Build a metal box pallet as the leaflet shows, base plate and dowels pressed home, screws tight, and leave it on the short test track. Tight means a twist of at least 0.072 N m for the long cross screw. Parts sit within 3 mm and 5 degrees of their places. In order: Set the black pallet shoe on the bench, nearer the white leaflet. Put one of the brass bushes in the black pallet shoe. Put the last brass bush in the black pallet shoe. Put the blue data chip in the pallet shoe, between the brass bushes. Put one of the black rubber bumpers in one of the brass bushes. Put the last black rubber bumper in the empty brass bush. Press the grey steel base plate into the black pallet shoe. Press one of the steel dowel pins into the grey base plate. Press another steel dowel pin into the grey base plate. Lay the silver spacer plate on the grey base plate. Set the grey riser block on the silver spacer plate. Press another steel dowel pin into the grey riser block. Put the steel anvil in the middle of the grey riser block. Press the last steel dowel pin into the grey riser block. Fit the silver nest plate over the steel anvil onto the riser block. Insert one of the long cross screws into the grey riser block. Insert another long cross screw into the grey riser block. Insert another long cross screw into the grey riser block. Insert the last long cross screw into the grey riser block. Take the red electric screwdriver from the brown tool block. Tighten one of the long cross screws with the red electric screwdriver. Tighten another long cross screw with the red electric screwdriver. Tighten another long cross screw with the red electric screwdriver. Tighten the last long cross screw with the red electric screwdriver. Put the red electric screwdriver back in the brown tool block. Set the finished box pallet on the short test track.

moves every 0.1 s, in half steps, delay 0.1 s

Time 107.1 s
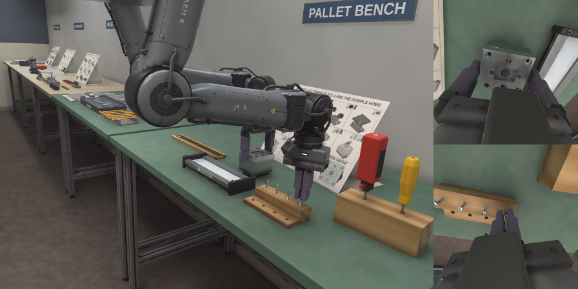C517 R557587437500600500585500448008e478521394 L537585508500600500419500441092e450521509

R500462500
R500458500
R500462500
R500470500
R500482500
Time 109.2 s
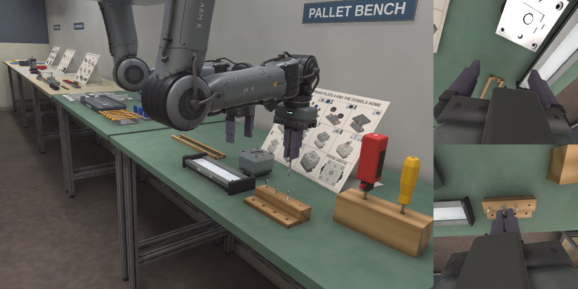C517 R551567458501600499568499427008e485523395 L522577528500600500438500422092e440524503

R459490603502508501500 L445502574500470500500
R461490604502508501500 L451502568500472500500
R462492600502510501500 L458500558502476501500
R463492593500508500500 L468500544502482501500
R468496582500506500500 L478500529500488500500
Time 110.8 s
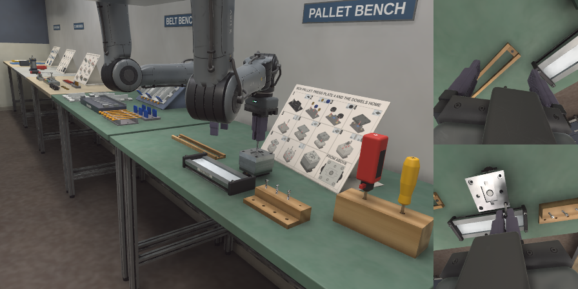C517 R536569497500600500559500419008e502524414 L507577549500600500463500407092e433524501

R500514500
hold
hold
hold
hold
R500514500
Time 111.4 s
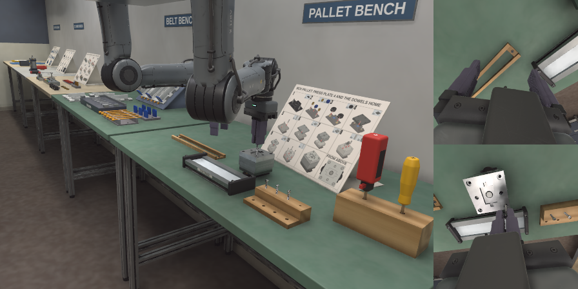C517 R536571497500600500559500419008e502524414 L507577549500600500463500407092e433524501

R500528500
R498532499
R500530500
R500530500
R500526500500500500510
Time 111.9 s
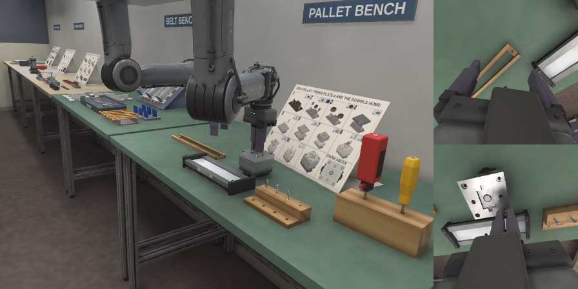C517 R536577497500600500559500419008e502524413 L507577549500600500463500407092e433524501

R500516500
hold
R500500500
hold
hold
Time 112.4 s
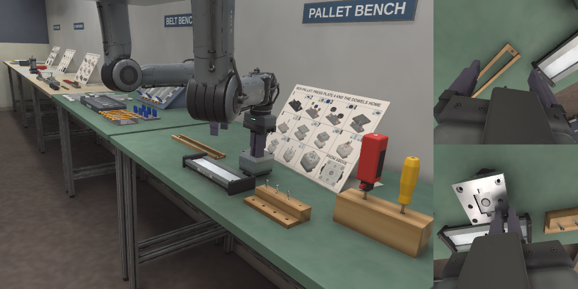C517 R536582498500600500559500419018e502524413 L507577549500600500463500407092e433524501

hold
hold
R502488487500502500504
R503478471500506500500
R505484443500510500500
R506494417500514500500
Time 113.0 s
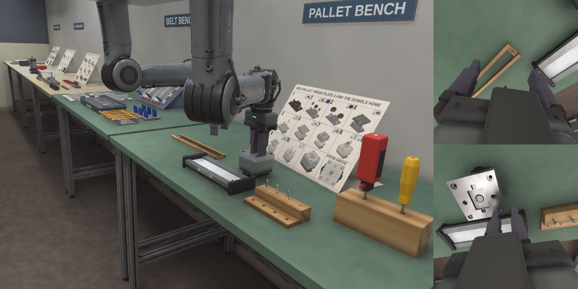C517 R536579493500600500556501417022e501524411 L507577549500600500463500407092e433524501

R508500399500516500500
R509500397498516499500
R509500405498516499500
R508502416500514500500
R504510440500510500500
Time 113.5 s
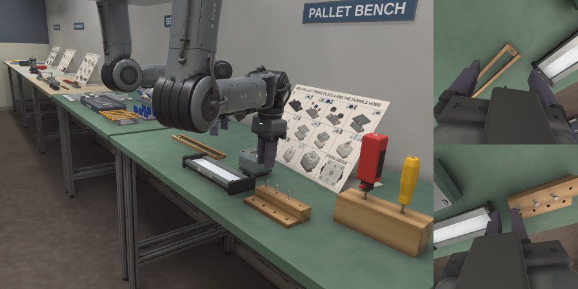C517 R539578466500600500543500410022e491523391 L507577548500600500463500407092e433524501

R502520468
R503514488498502499500
hold
R500500500
hold
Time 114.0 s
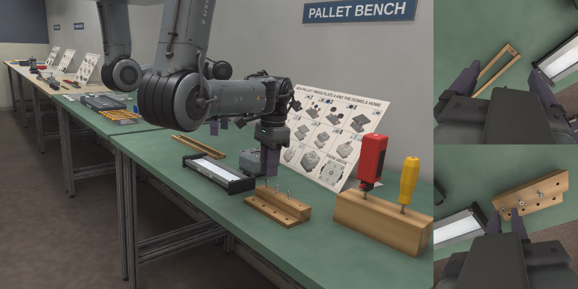C517 R539581460500600500540500408022e486522386 L507577549500600500463500407092e433524501

R499502502
R498506506
R498510511
R498516506
R499520502
R500522500
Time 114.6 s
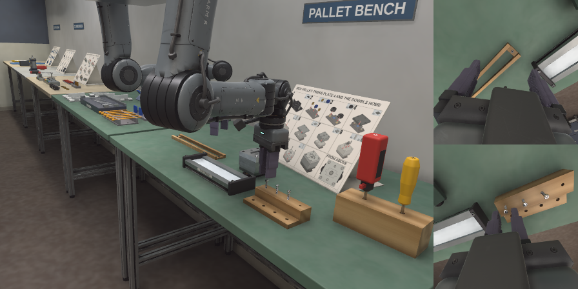C517 R539583461500600500540500408022e487522387 L507577549500600500463500407092e433524501

R501518503
R500510500
R500504500
hold
R500500500502500501478
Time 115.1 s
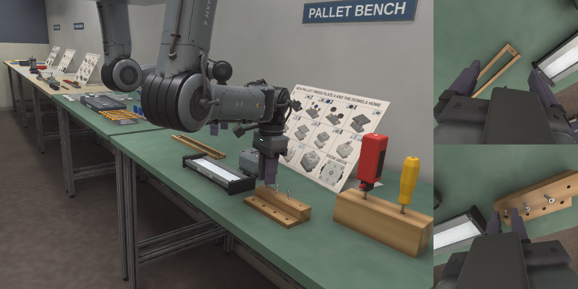C517 R539587461500600500540500408022e487522387 L507577549500600500463500407092e433524501

hold
hold
hold
hold
hold
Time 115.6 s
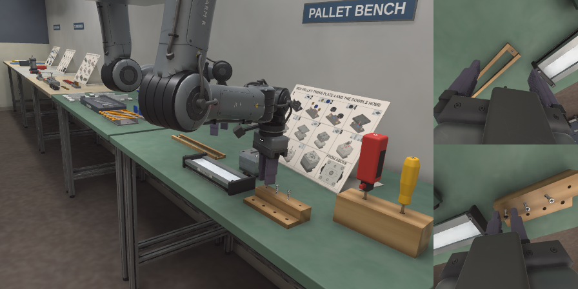C517 R539587461500600501540501408013e486522388 L507577549500600500463500407092e433524501

hold
hold
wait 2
R500486500
R500472500
R500462500
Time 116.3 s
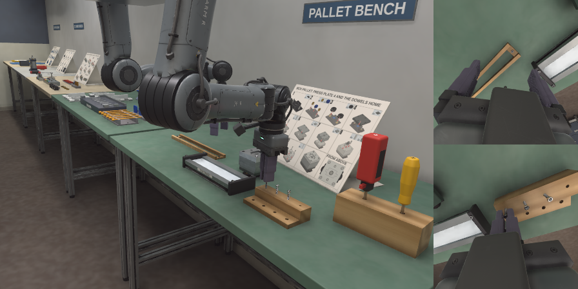C517 R539585461500600501540501408008e486522388 L507577549500600500463500407092e433524501

R500458500
R500462500
R500470500
R500482500
hold
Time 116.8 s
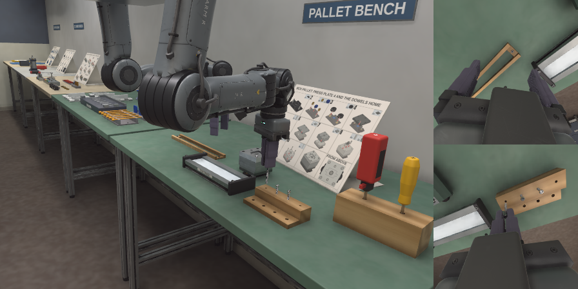C517 R539575461500600501540501408008e486522387 L507577549500600500463500407092e433524501

hold
hold
R504496519500498500500
R508490542500494500500
R513484562500492500500
R516482576500490500500
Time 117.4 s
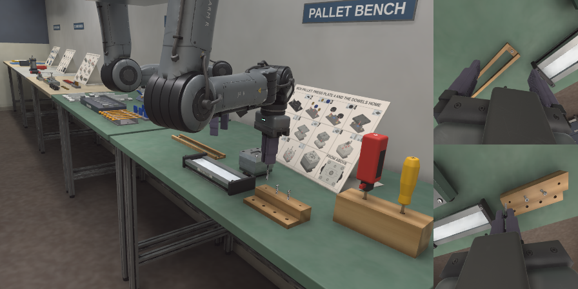C517 R539574465500600500542500409008e489523390 L507577548500600500463500407092e433524501

R517478586500488500500
R518476592500486500500
R518476594500486500500
R519478593500486500500
R518480584500488500500
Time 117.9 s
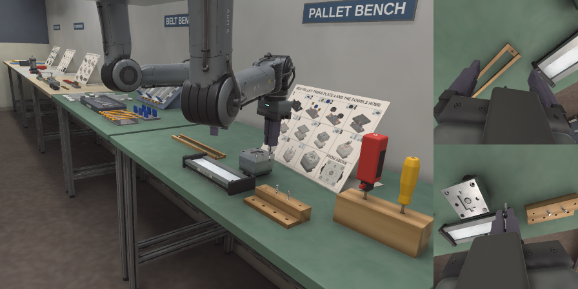C517 R544568489500600500552500415008e502524410 L507577549500600500463500407092e433524501

R514482575502490501500
R508498552503492499500
R505514528
R502514508
R501502503500500500500
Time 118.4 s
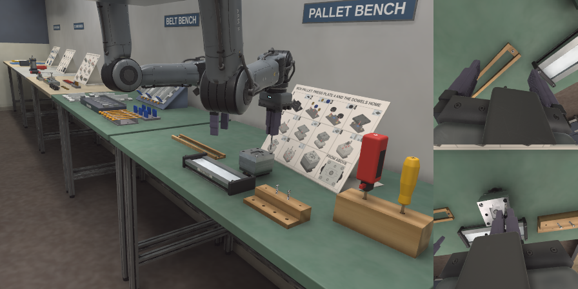C517 R548567506500600500559500420008e508522425 L507577549500600500463500407092e433524501

R500500500
hold
hold
hold
R501510498
R501522498
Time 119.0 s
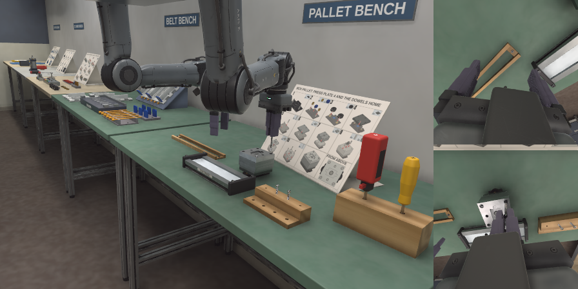C517 R548567506500600500559500420008e508522425 L507577549500600500463500407092e433524501

R501522498
R500516500
R500508500
hold
hold
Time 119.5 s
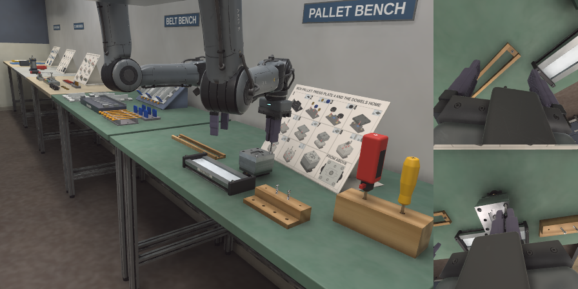C517 R548572506500600500559500420008e508522425 L507577549500600500463500407092e433524501

R500514500
R500528500
R500532500
R500530500
R500530500
